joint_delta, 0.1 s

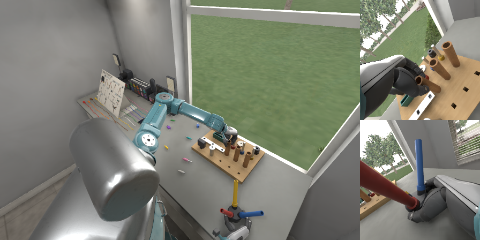R joints 57 15 -96 87 144 26 -11, 458 156 17, -3 93 -36, 100 3 0, 60, tips 15 9 124, 24 85 126, 6 83 125. L joints 64 89 -64 116 50 -66 72, 460 491 128, 1 -1 -100, -82 -57 0, 22, tips 15 -26 125, 24 -62 125, 6 -63 126. Torso joints 274. Base. Camera 286 -167 863, -11 75 -65, 99 9 -6

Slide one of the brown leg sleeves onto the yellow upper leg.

R500500500500500500500485t501520498i500491500m499490499 L513505517505522479483483t501484496i499507499m500503498
